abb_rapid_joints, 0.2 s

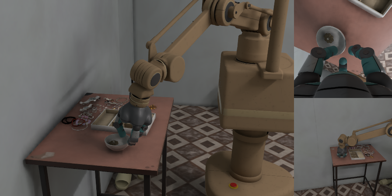R joints -58 78 115 -14 85 -111, 485 637 793, 25 -4 -97, -95 17 -25, 30, tips 0 -25 119, 22 13 119, -22 13 119. Torso joints 71. Camera 282 1538 1290, 15 -92 -37, -99 -16 -1
MoveAbsJ [-58.2,77.5,115.0,-13.7,84.5,-111.1], vmax, fine, tool0;
g_MoveTo 30.0;
Set_thumb [0.0,-25.4,119.2];
Set_index [22.0,12.7,119.2];
Set_middle [-22.0,12.7,119.3];
Set_torso [71.4];

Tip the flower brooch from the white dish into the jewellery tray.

MoveAbsJ [-58.2,79.3,116.2,-13.7,84.5,-111.1], vmax, fine, tool0;
g_MoveTo 30.3;
Set_thumb [0.0,-25.6,119.3];
Set_index [22.2,13.1,119.4];
Set_middle [-22.2,13.1,119.4];
